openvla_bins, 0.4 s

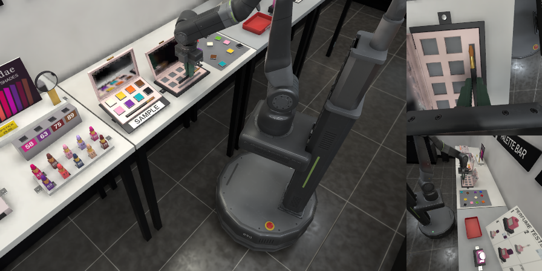R -57 -262 1261, 0 64 77, 77 49 -41, 8. Camera 1708, 1 -64 -77

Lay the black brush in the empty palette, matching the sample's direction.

128 131 130 128 129 129 17
